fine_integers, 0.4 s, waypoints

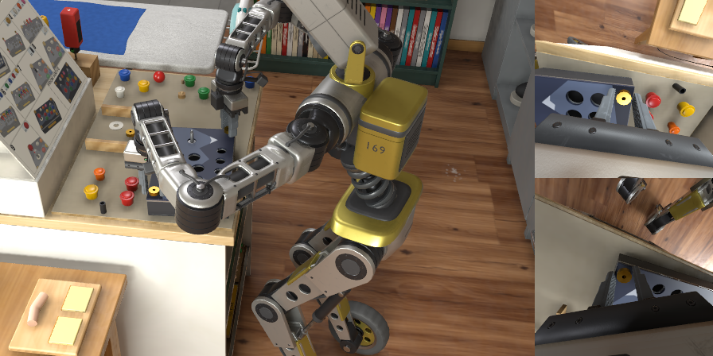R 337 45 941, 1 0 -100, -85 53 -1, 31. L 366 338 942, 0 0 -100, 94 35 0, 31. Base. Camera -426 1359 2071, 34 -68 -65, -88 -47 4
33657,4472,94135,-15258,27398,-41,3071,36567,33814,94202,17859,25799,47,3065,0,0,0

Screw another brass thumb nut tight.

33668,4489,94129,-16625,26596,0,1971,36553,33793,94190,16601,26627,50,1965,-2,2,0
